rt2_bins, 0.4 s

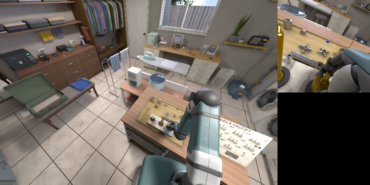R 478 31 76, 13 30 -95, 92 -39 0, 25, tips 12 26 124, 25 65 125, 7 68 125. Base. Camera 17 199 941, 66 22 -72, 32 -95 0

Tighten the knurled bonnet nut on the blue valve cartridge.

0 128 128 128 133 125 122 169 120 107 133 130 141 131 129 142 132 128 128 128
